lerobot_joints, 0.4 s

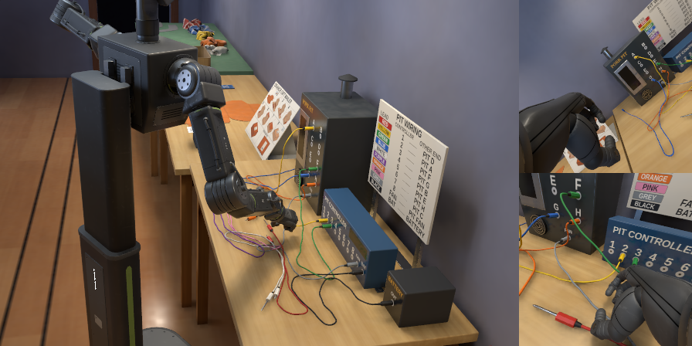R joints -18 39 -22 97 -2 -24 85, 391 -262 41, 23 45 -86, 89 -45 0, 13, tips 15 21 91, 14 58 92, 5 37 62, -8 34 56, -18 32 50. L joints 25 106 -54 135 21 -6 63, 401 299 353, 29 -17 -94, -82 47 -34, 13, tips 14 -22 90, 14 -58 92, 5 -37 62, -8 -34 55, -18 -33 50. Torso joints 932. Base. Camera -832 -1374 994, 64 65 -42, 73 -68 5
{"right_j1.pos": -18.0, "right_j2.pos": 39.3, "right_j3.pos": -21.8, "right_j4.pos": 97.2, "right_j5.pos": -2.3, "right_j6.pos": -23.6, "right_j7.pos": 85.1, "right_grip.pos": 16, "right_thumb_x.pos": 14.6, "right_thumb_y.pos": 21.4, "right_thumb_z.pos": 90.7, "right_index_x.pos": 14.4, "right_index_y.pos": 57.8, "right_index_z.pos": 91.7, "right_middle_x.pos": 5.5, "right_middle_y.pos": 36.6, "right_middle_z.pos": 62.3, "right_ring_x.pos": -8.4, "right_ring_y.pos": 33.6, "right_ring_z.pos": 55.7, "right_little_x.pos": -18.2, "right_little_y.pos": 32.5, "right_little_z.pos": 49.6, "left_j1.pos": 24.5, "left_j2.pos": 106.4, "left_j3.pos": -53.5, "left_j4.pos": 135.0, "left_j5.pos": 20.8, "left_j6.pos": -6.5, "left_j7.pos": 63.5, "left_grip.pos": 16, "left_thumb_x.pos": 14.3, "left_thumb_y.pos": -21.5, "left_thumb_z.pos": 90.5, "left_index_x.pos": 14.3, "left_index_y.pos": -57.6, "left_index_z.pos": 91.6, "left_middle_x.pos": 5.4, "left_middle_y.pos": -36.7, "left_middle_z.pos": 62.2, "left_ring_x.pos": -8.0, "left_ring_y.pos": -34.0, "left_ring_z.pos": 55.1, "left_little_x.pos": -17.8, "left_little_y.pos": -32.9, "left_little_z.pos": 50.3, "t1.pos": 932.3, "forward.pos": 0.0, "left.pos": 0.0, "turn_left.pos": 0.0}

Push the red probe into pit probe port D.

{"right_j1.pos": -15.3, "right_j2.pos": 30.0, "right_j3.pos": -24.8, "right_j4.pos": 93.8, "right_j5.pos": -11.6, "right_j6.pos": -29.3, "right_j7.pos": 84.1, "right_grip.pos": 16, "right_thumb_x.pos": 14.7, "right_thumb_y.pos": 21.4, "right_thumb_z.pos": 90.7, "right_index_x.pos": 14.5, "right_index_y.pos": 57.0, "right_index_z.pos": 91.6, "right_middle_x.pos": 5.5, "right_middle_y.pos": 36.6, "right_middle_z.pos": 62.4, "right_ring_x.pos": -8.4, "right_ring_y.pos": 33.5, "right_ring_z.pos": 55.7, "right_little_x.pos": -17.2, "right_little_y.pos": 32.5, "right_little_z.pos": 49.2, "left_j1.pos": 24.5, "left_j2.pos": 106.4, "left_j3.pos": -53.5, "left_j4.pos": 135.0, "left_j5.pos": 20.8, "left_j6.pos": -6.5, "left_j7.pos": 63.5, "left_grip.pos": 17, "left_thumb_x.pos": 14.4, "left_thumb_y.pos": -21.4, "left_thumb_z.pos": 90.5, "left_index_x.pos": 14.3, "left_index_y.pos": -57.9, "left_index_z.pos": 91.6, "left_middle_x.pos": 5.4, "left_middle_y.pos": -36.4, "left_middle_z.pos": 62.0, "left_ring_x.pos": -8.0, "left_ring_y.pos": -33.9, "left_ring_z.pos": 54.8, "left_little_x.pos": -17.7, "left_little_y.pos": -33.0, "left_little_z.pos": 50.3, "t1.pos": 932.2, "forward.pos": 0.0, "left.pos": 0.0, "turn_left.pos": 0.0}
